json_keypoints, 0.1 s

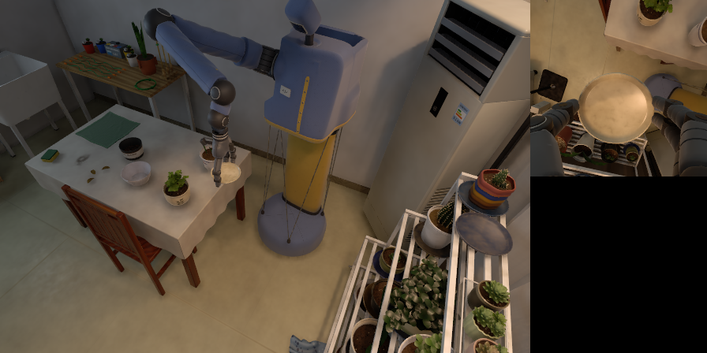R 676 -28 1219, 0 1 -100, -94 -34 -1, 118, tips 0 -76 176, 15 63 178, -15 66 178. Base. Camera 1348 626 2140, -58 -38 -72, -57 82 2
{"arm": {"points": [675.9, -29.2, 1339.4, 741.4, -4.9, 1219.9, 611.5, -51.3, 1218.8], "thumb": [0.0, -75.8, 176.3], "index": [15.2, 62.9, 177.7], "middle": [-15.2, 66.4, 178.0]}, "base": [0.0, 0.0, 0.000]}

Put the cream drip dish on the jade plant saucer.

{"arm": {"points": [675.9, -29.2, 1339.6, 734.5, -7.3, 1220.1, 618.6, -48.7, 1219.0], "thumb": [0.0, -59.1, 178.2], "index": [15.2, 51.6, 177.8], "middle": [-15.2, 55.1, 178.9]}, "base": [22.5, -3.0, 0.128]}
